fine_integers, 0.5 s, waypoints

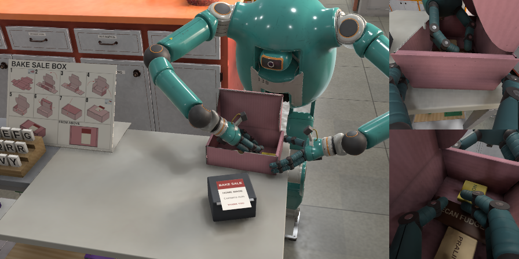R 459 4 802, -42 66 -63, 86 51 -3, 20, tips 0 -19 146, 12 18 147, -12 19 147. L 467 77 794, 5 -94 -34, -100 -5 0, 126, tips 0 81 141, 12 -81 142, -12 -79 143. Base. Camera 1535 233 1600, -77 -32 -55, -35 93 -5
45915,366,80197,-11508,-19913,-5096,1989,0,-1871,14561,1152,1805,14668,-1151,1851,14735,46686,7716,79448,14956,-14311,10595,12610,0,8124,14090,1152,-8062,14170,-1151,-7873,14329,0,0,0

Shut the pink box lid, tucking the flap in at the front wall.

48092,-3722,85207,-11539,-19914,-5048,1920,0,-1862,14538,1151,1851,14676,-1152,1783,14701,46684,7760,79441,14950,-14310,10571,12610,0,6716,14631,1151,-7499,14440,-1152,-6190,14912,3,11,4
